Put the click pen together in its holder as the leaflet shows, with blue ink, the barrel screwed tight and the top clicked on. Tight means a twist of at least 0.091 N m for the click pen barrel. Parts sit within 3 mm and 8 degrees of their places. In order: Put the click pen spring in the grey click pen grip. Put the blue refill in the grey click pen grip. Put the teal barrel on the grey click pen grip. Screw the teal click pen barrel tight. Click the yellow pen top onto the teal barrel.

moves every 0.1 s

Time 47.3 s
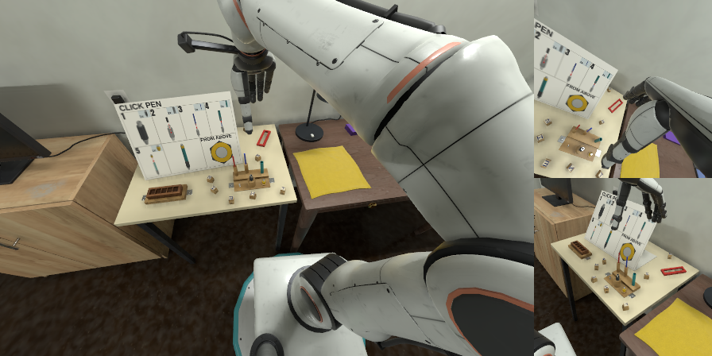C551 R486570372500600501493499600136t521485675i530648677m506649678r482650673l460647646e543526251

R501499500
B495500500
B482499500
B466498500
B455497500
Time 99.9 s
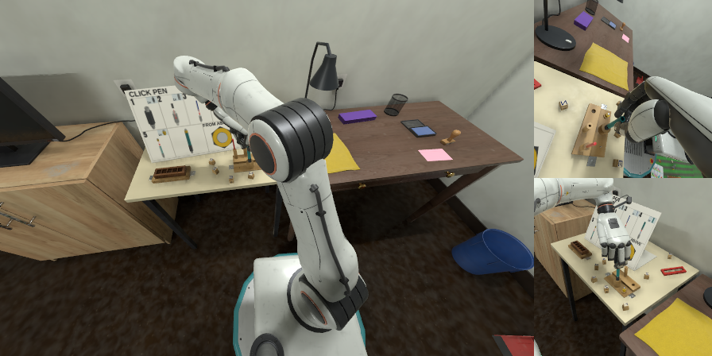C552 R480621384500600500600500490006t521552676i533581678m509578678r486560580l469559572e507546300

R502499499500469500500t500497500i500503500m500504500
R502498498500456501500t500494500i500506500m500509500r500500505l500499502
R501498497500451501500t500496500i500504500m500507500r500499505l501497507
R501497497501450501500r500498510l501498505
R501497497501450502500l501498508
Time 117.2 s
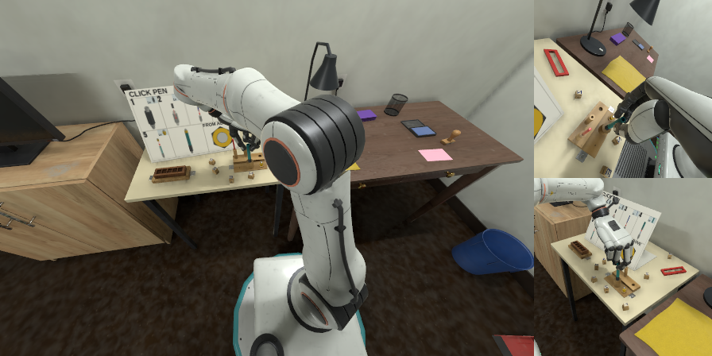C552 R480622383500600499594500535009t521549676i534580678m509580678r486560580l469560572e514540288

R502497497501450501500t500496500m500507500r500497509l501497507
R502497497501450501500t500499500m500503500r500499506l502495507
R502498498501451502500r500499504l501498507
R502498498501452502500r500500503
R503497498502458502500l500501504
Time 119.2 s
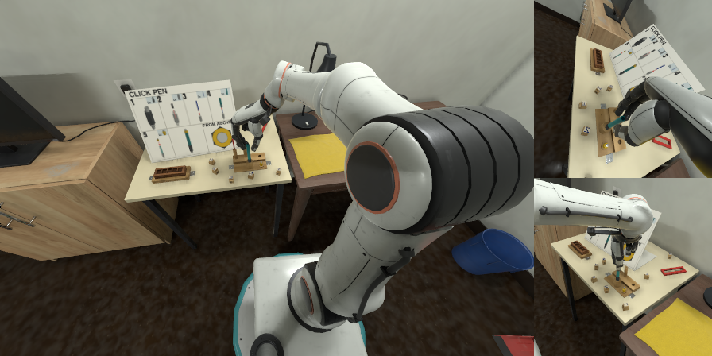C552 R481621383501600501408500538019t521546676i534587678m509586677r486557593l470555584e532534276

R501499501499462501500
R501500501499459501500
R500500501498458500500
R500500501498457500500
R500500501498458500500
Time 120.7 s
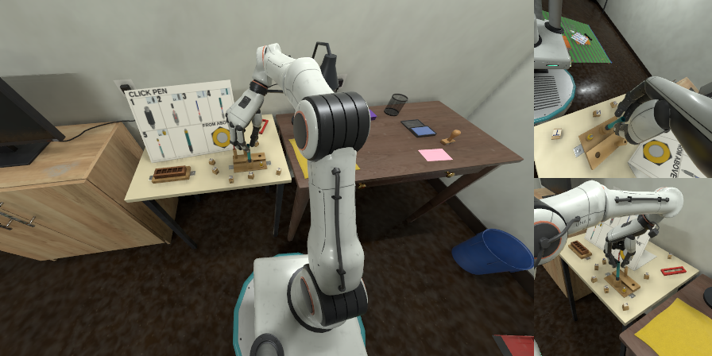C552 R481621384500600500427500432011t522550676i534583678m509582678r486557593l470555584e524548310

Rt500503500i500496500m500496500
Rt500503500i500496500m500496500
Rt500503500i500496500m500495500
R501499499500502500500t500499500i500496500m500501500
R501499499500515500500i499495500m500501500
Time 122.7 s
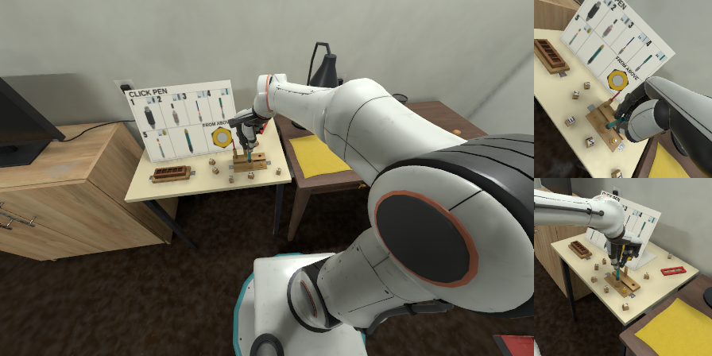C552 R481621383500600499453501588001t522554676i533576677m509577678r486560580l469559572e535533262

R500500499501520499500
R500501499500520499500
R500501499500521499500
R500501499500523499500
R500501499500526499500
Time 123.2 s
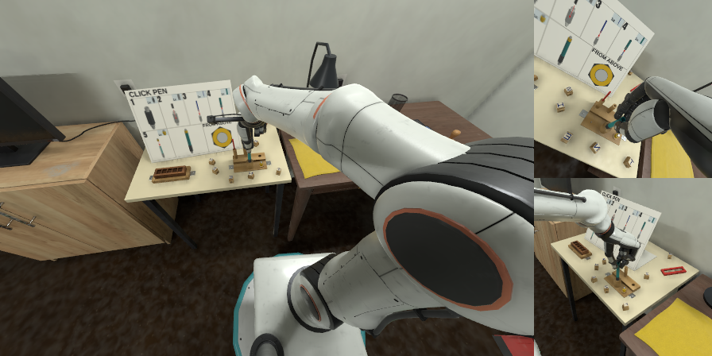C551 R481618386499600499491500600001t521554676i533576677m509577678r486560579l469559572e535529265

R500501500500530498500
R500501500500537498500
R499501501500544498500
R499501501500547498500
R499502501499549498500
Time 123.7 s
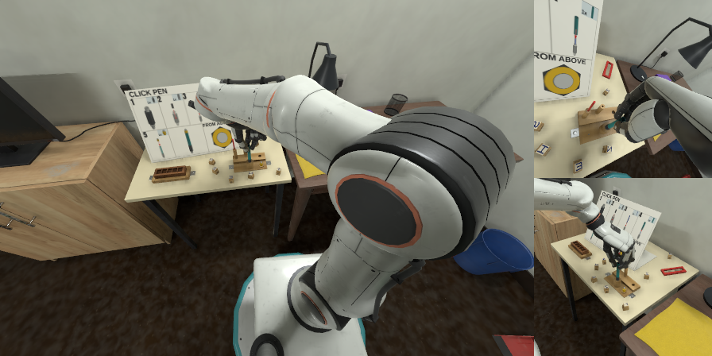C552 R480621383499600501560500580001t521554676i533576677m509577678r486560579l469559572e526534273

R500502501499549499500
R500502501498550499500
R500502501498551499500
R500502501498549499500
R501502500498533499500
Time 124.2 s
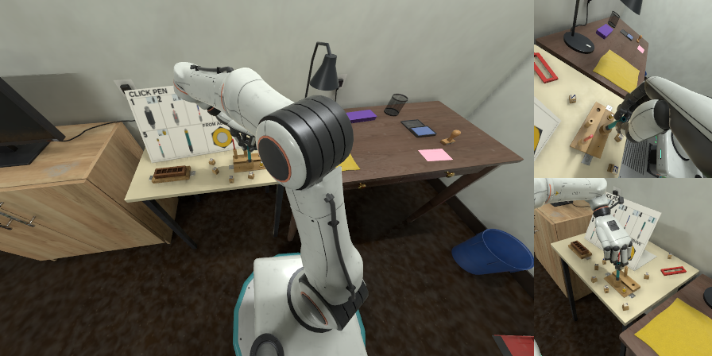C552 R480622383499600502600501509001t518555675i533575677m509578678r486560579l469559572e509544296

hold
R501502499t505511497i500499500r499501500
hold
hold
R501501499t504509498m500493497
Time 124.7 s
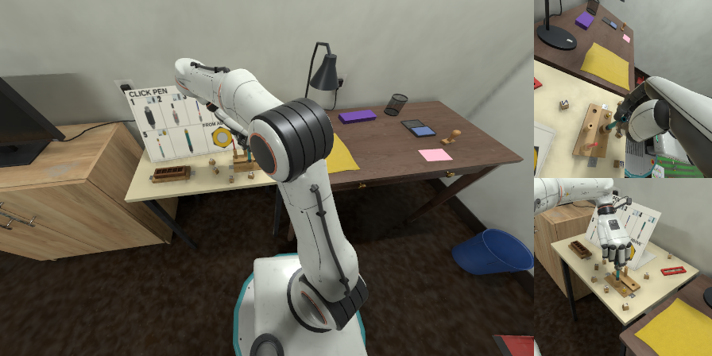C552 R480622384500600500599500489000t518555675i533573677m509579678r485561580l469559572e507546300

R501500499t502504499m500497499
R501500498500501500500t500499500i500501500m500501500
R501501498500499500500
R501501498500488500500t500498500i500503500m500501500
R502500498499477501500t500498500m500502500
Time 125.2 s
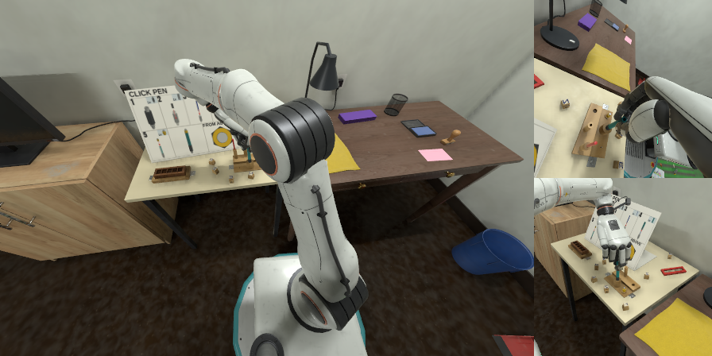C552 R480622384501600500600499496003t518552676i533574676m509580678r485561580l469559572e507545298

R502499498500471501500t500496500i500507501m500505500r500499501l500500501
R501498498501470501500t502490500i501513501m500511499r500500504l500499502
R500498497501468500500t503490501i500513501m500508500r500499506l501497507
R501497498501468500500t503495501i500508501m500504500r501496507l501498504
R502498498500469501500r500497508l501498507
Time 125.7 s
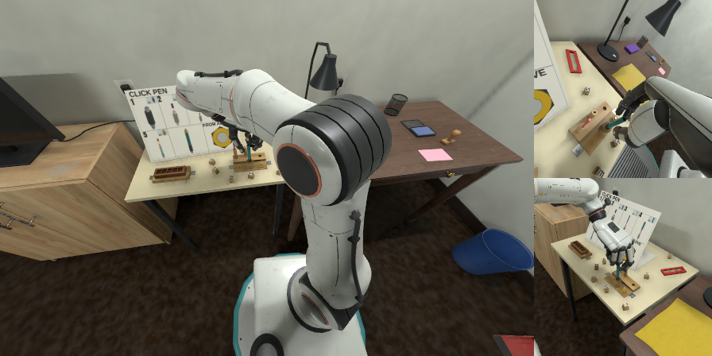C552 R480622383501600499587500550027t520542677i534589678m509590678r486559586l469557578e517537284

R502498498501469501500t501502500r500499507l501499506
R502498498502468502500l501499506
R503498498503468504500r500500503
R504498498504469507500
R505499498504470510500
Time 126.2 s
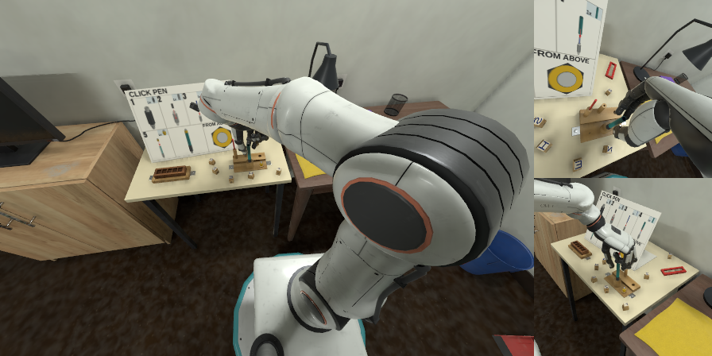C552 R480622383496600501543501590025t521544677i534589678m509590678r486557594l470555584e531533268

R505499499503473511500
R505498500503476511500
R504498500503481511500
R504498500502484510500
R504499501502486508500
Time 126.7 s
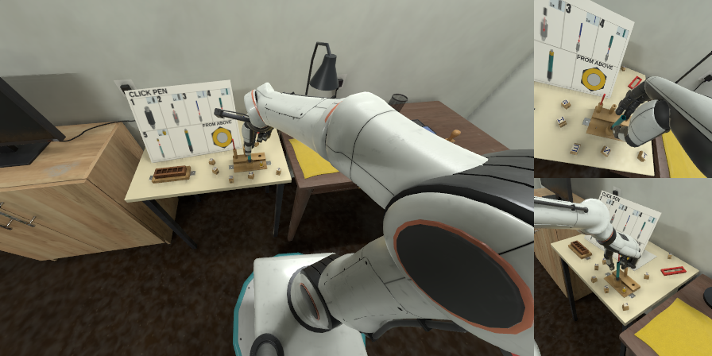C552 R481623382480598499505502600025t521544677i534589678m509590678r486557594l470555584e537533258

R504499502501487508500
R504499502500487508500
R503499502499488508500
R503500502499487508500
R502500502498485509500
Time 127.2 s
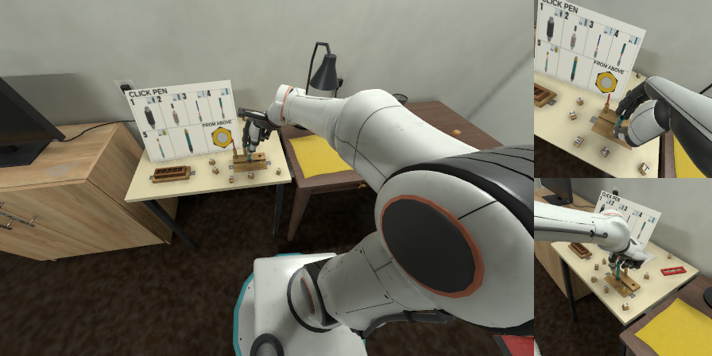C551 R482619386467594491478501597025t521544677i534589678m509590678r486557594l470555584e535529265

R502500503497481510500
R502500504496478511500
R502500506495474511500
R501501506494471511500
R500501506494470509500
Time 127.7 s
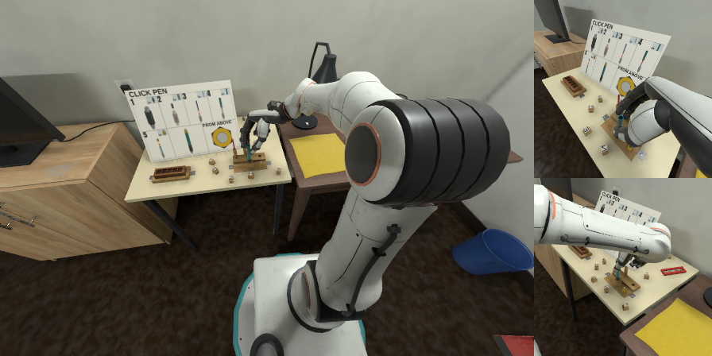C551 R482620387461586468438501578025t521544677i534589678m509590678r486557594l470555584e534532288

R499501505494468506500
R499500503496475504500
R500500501498489502500
R501498499499497501500
hold
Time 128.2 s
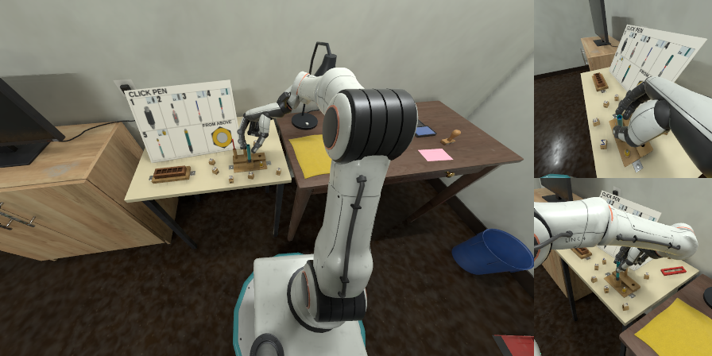C552 R481623384470582452415500553025t521544677i534589678m509590678r486557594l470555584e534543303

hold
R500498499t500505500i500494500m500495500
R499497499
Rt500505500i500494500m500495500
Rt500504500i500494500m500495500
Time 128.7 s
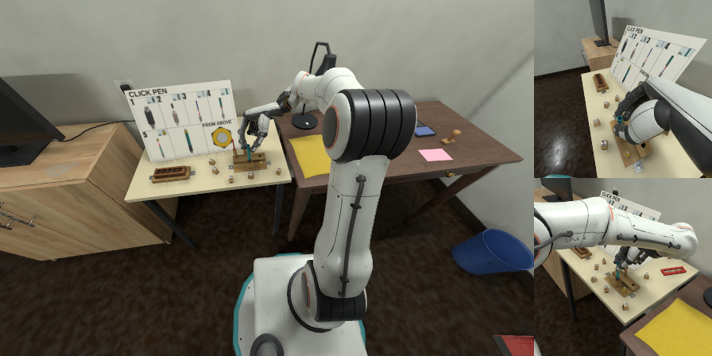C552 R481623384470582451415500553014t521548677i534584678m509585678r486557594l470555584e534543303

Rt500504500i500494500m500495500
Rt500504500i500494500m500495500
Rt500500499i500493500m500494500
Rt500505499i499497499m500498499
Rt501515495i498494496m500495496r500501497l500501497
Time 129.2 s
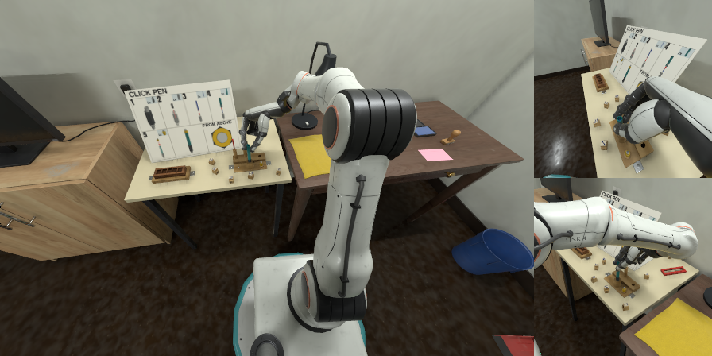C551 R481619388470582451415500553007t521549677i534576679m509579679r486557594l470555584e534539307

Rt503525491i497492495m500492494r500500496l501500496
R500499498t503525491i498489496m499489495r500500496l501501496
R500499498500502500500i498489496r500500496l501501496
R502499498500513500500t503522492m499488495r500500496
R503499496500524500500r500501496l501501497
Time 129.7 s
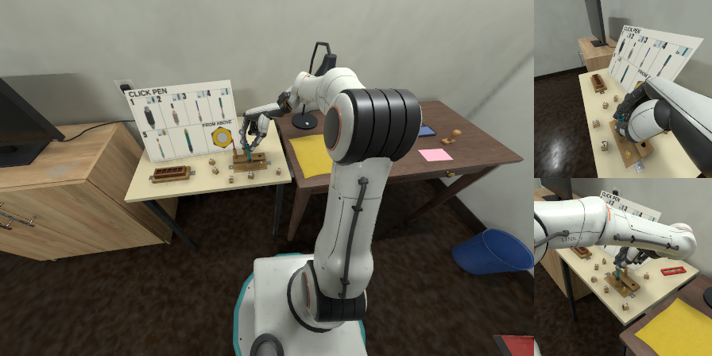C552 R481623384466582454419500559003t521554676i534576678m508580677r486557587l470557578e534541300

R504499495500529500500r500501496l500501497
R504499495500530500500
R503500495500531500500r500501496l500501497
R502500494501531499500
R502500494501531499500t506521492r499501497l500501497
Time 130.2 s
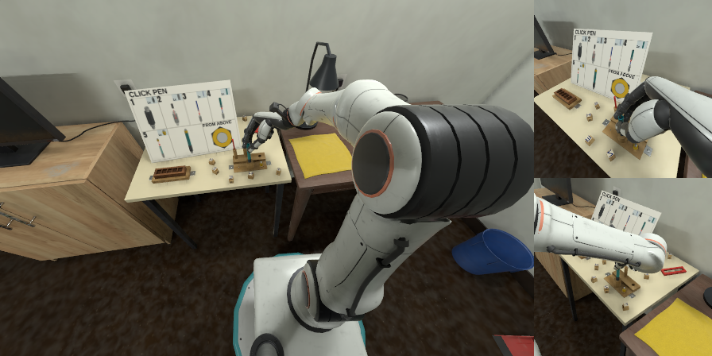C551 R481619387446581478463500593002t519555675i534576678m509581678r486559582l470559574e535530277

R501500494500530499500
R501500495500527499500m499486493r499502498
R500501495500524499500
R500501496500520499500t509520493i497489496r500502499
R500501497500516499500
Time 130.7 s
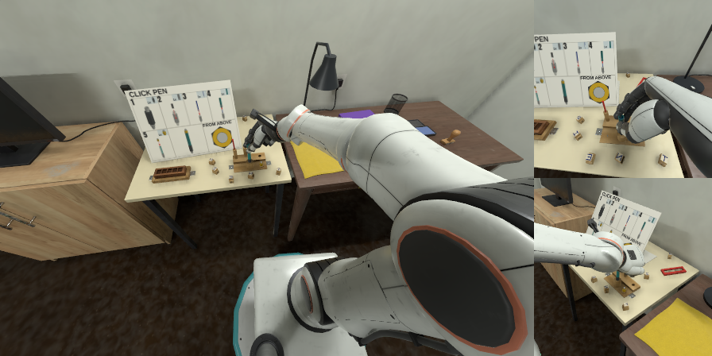C551 R482619386443582504509501600002t517556675i534576678m509582678r485560580l469559572e537529257

R500501498500513499500
R499501498500511500500
R500501498500510500500t510519493m499484492
R500501498500508500500
R500501498500508500500t511519494m499483492
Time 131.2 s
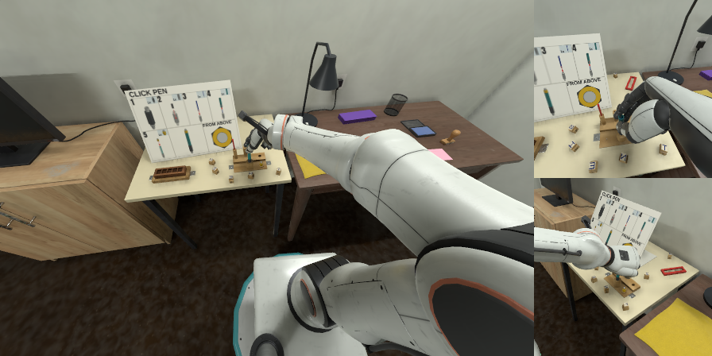C552 R481623382445582516528500596002t517556675i535576678m509583679r486561580l469559572e539534248

R500501499500508500500
R499501498499508500500
R499501499499508500500t511520493i496489495
R500501498500509500500
R500501498500511501500
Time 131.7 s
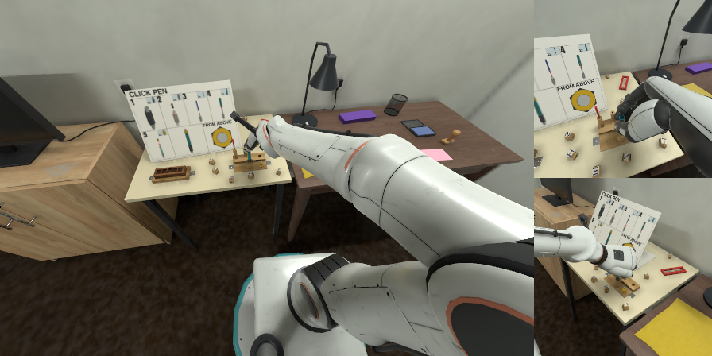C552 R481623382448582524541500591002t522555676i533574677m509582678r486561580l469559572e541534248

R501500499500509501500t507520493i498492497
hold
hold
R500501498499506500500
R499501497499513500500
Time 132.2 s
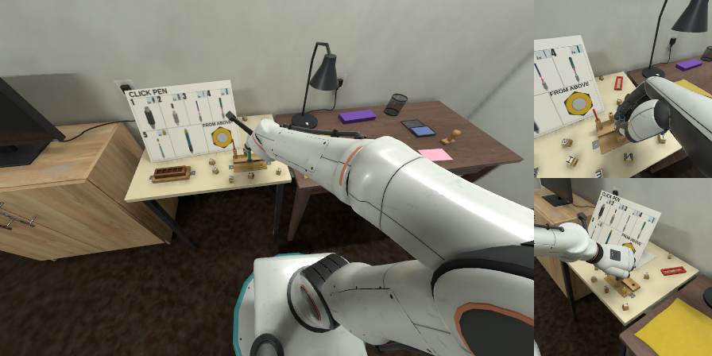C552 R481623382451582529551500586002t523555676i533574677m509582678r486561580l469559572e542534248

R499501497500516500500
R499500498500514501500t500518493i499496498m498483492
R499500498499509501500
R500500499t498519493m499482491
Rt498517494i499494498m500483492
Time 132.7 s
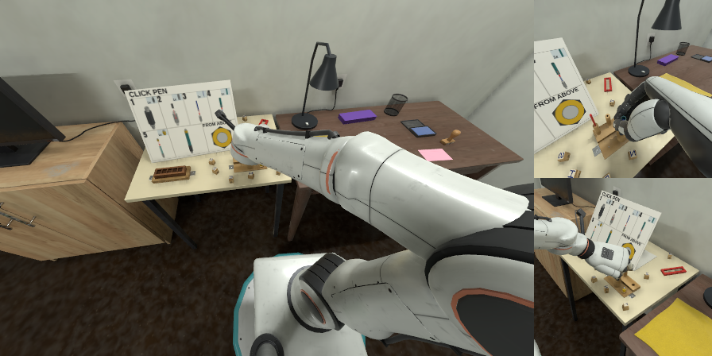C552 R480623382457582538567500575000t526557675i532571676m508581678r486561580l469559572e542533252

hold
Rt499514495i499495498m499488494
Rt500505498i499499499m500496498
R501499499t500501500i500501500m500501500
R501499499500500500500t500499500i500501500m500501500
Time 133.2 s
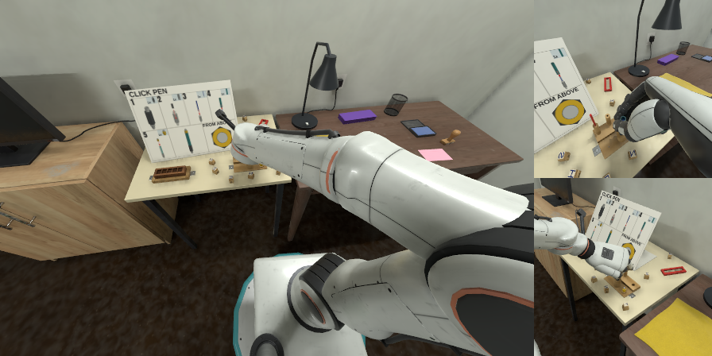C552 R480623382457582538567500575001t526555676i533572676m509582678r486561580l469559572e542533252

R501499499500498500500i500502500m500501500
R501500500500490500500t500498499i500502499m500502499
R503500501499482501500t499494499i501509500m500505499r500499502l500499502
R503499502500481501500t497491500i501514501m500508500r500500505
R503498502501485501500t496492501i501517502r500498505l501497507
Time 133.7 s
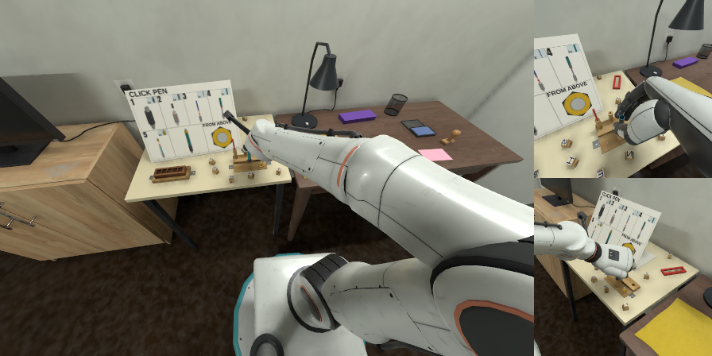C552 R480623382450582528549501587015t525549675i534582676m509588677r486560582l469558574e542534248

R502498501500488500500i500509501m500501500r500497509l501498504
R502498501500490500500t498498501i500502501l502497505
R502498502501491501500m500498500r500499507l501498504
R502499501501492501500r500500503
R502499501500493500500r500500503l500500503
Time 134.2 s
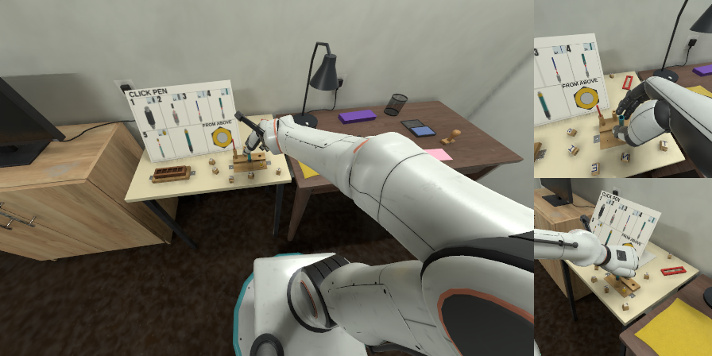C552 R481623382445582518532500595024t522544677i534590678m509590678r486557592l470554582e540534248

R502499501500492500500
R502499501500491500500l500501502
R501499501500491501500
R501499501500490501500
R501500502501488501500
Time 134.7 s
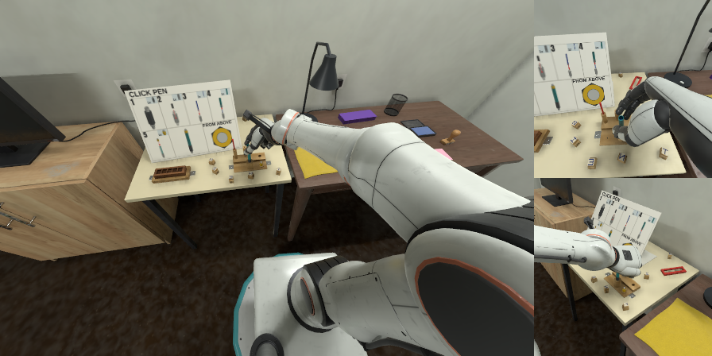C552 R481623382443582510518501598024t522544677i534590678m509590678r486557594l469555584e538533251

R501500502501486501500
R501500503500483503500
R502500503500480504500
R502500505500476506500
R502500505499472507500
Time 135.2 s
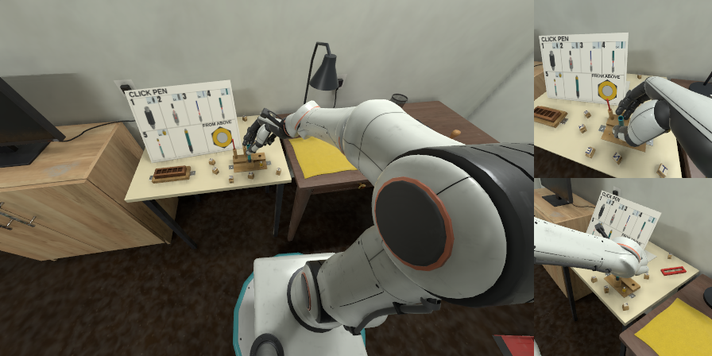C552 R481623383440579489482500598024t522544677i534589678m509590678r486557594l470555584e535533265

R502502506497470508500
R502503505496470508500
R501502505496470506500
R499502504497471504500
R499502502498479502500
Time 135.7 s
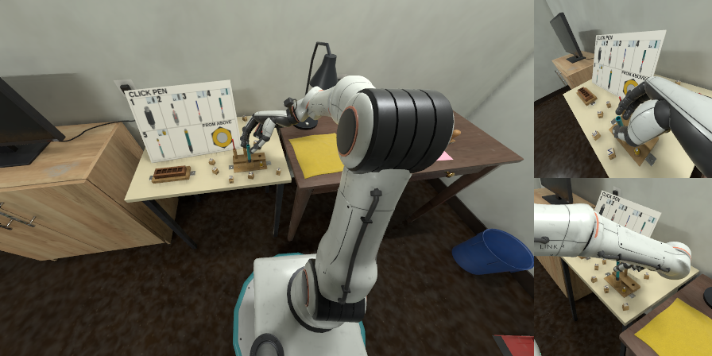C551 R482620388448572454433499574024t522544677i534589678m509590678r486557594l470555584e536537301

R500501500498490501500
hold
hold
R500499498t499502500i500499500m500499500
Rt499505500i500495500m500495500
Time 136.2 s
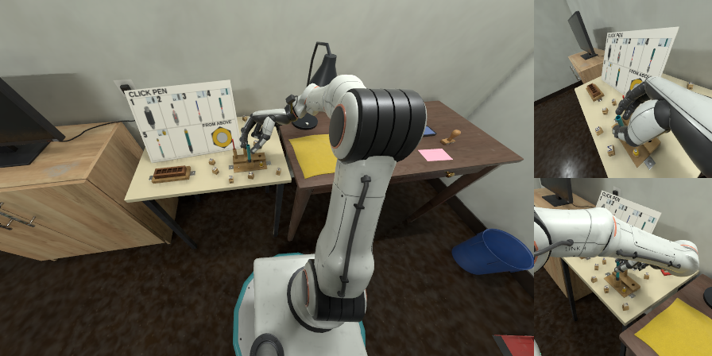C552 R482623384452571448427500568024t522544677i534589678m509589678r486557594l470555584e536543303

R499499498t500505500
Rt500505500i500495500m500495500
R500499499t500505500i500495500m500495500
Rt500505500i500495500m500495500
R501499499t500505500i500494500m500495500
